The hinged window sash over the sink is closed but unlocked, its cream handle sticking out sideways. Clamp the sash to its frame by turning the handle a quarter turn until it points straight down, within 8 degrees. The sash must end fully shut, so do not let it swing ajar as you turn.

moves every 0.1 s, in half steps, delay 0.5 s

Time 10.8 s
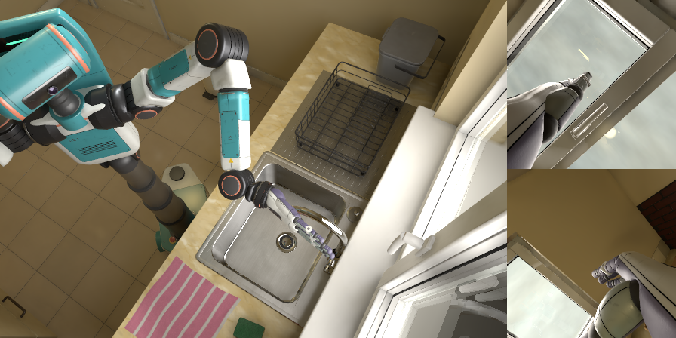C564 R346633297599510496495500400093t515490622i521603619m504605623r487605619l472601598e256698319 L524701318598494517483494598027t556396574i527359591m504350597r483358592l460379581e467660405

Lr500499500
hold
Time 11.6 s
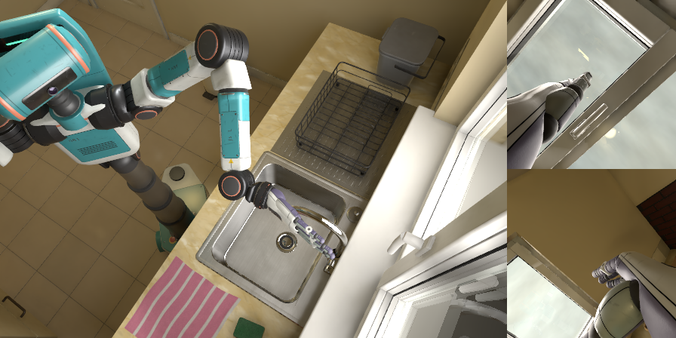C564 R346633297599510496495500400093t515490622i521603619m504605623r487605619l472601598e256698319 L524701317598494517483494598027t556396574i527359591m504350597r483358593l460379581e467660405

L499500503r500500501
Lr500500501
Lr500499500
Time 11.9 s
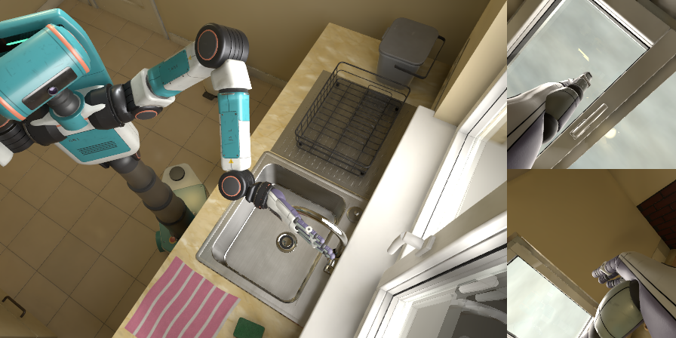C564 R346633297599510496495500400093t515490622i521603619m504605623r487605619l472601598e256698319 L524701317598494517482494598027t556396574i527359591m504350597r483358593l460379581e467660405

hold
hold
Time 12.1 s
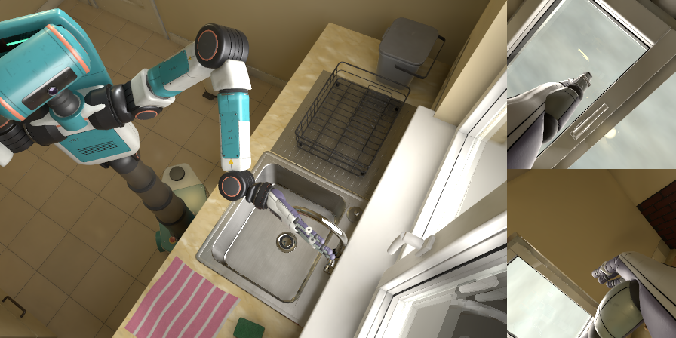C564 R346633297599510496495500400093t515490622i521603619m504605623r487605619l472601598e256698319 L524701317598494517482493598027t556396574i527359591m504350597r483359592l460379581e467660404

hold
Lr500500499
done
